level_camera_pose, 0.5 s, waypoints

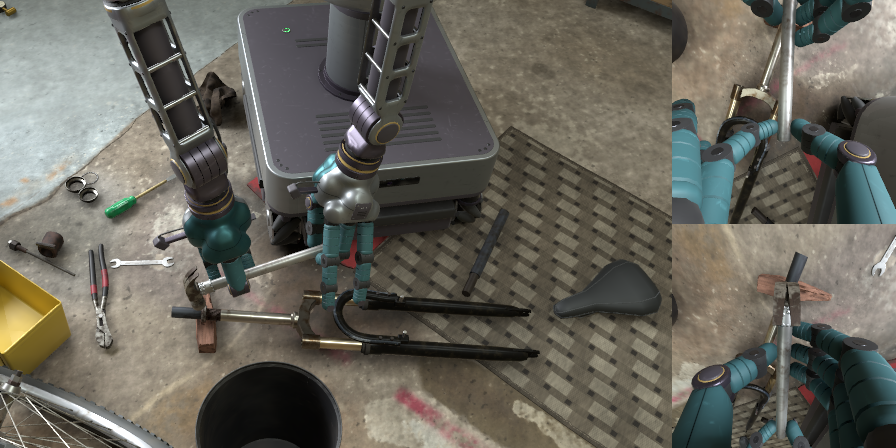R -126 1231 889, 13 99 3, -36 2 93, 15, tips 0 -24 231, 37 22 234, 0 20 234, -37 19 234. L 49 1201 950, -24 97 -9, -37 0 93, 16, tips 0 24 231, 37 -142 225, 0 -20 234, -37 -136 227. Camera 1402, 5 76 65, 100 -7 0
R469808472513599503464502593015t500500500i500500500m500500500r500500500 L512800487476597491463500593016t500500500i500500500m500500500r500500500

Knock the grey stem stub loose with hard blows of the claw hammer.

R467800472500600500463500593001t500518493i500489496m500489496r500493497 L512800488476597491463500593001t500482493m500526489r500506503
